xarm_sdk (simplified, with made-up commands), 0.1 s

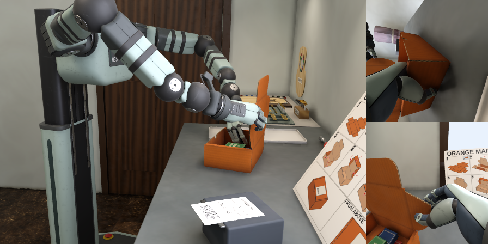R 599 -141 164, 9 82 -57, 99 -4 10, 22, tips 13 22 104, 17 56 105, 3 57 105, -11 56 102. L 534 94 18, 46 -2 -89, 3 100 -1, 3, tips 12 -30 104, 17 -45 104, 5 -45 105, -10 -47 101. Base. Camera 736 -1059 390, -33 91 -25, 94 34 1
right.set_servo_cartesian([599.1, -140.6, 163.7, 170.3, -54.7, 95.9])
right.set_gripper_position(235)
right.move_thumb(12.8, 21.9, 104.4)
right.move_index(17.4, 56.1, 105.2)
right.move_middle(3.2, 57.4, 105.0)
right.move_ring(-10.5, 56.0, 102.1)
left.set_servo_cartesian([534.1, 94.4, 18.5, -179.4, 27.3, 178.5])
left.set_gripper_position(33)
left.move_thumb(11.9, -29.5, 103.8)
left.move_index(17.0, -44.9, 103.5)
left.move_middle(5.5, -45.5, 104.5)
left.move_ring(-10.1, -46.8, 101.1)
base.move(0.0, 0.0, 0.0)

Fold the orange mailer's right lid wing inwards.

right.set_servo_cartesian([601.4, -137.8, 161.0, 170.4, -54.7, 95.7])
right.set_gripper_position(155)
right.move_thumb(12.8, 25.9, 104.4)
right.move_index(17.4, 51.1, 105.2)
right.move_middle(3.2, 52.4, 105.0)
right.move_ring(-10.5, 50.9, 102.1)
left.set_servo_cartesian([533.3, 96.5, 3.0, -180.0, 26.2, 178.2])
left.set_gripper_position(0)
left.move_thumb(16.9, -60.1, 87.9)
left.move_index(16.3, -30.5, 96.7)
left.move_middle(4.0, -35.3, 99.7)
left.move_ring(-9.9, -44.9, 100.5)
base.move(0.0, 0.1, 0.0)
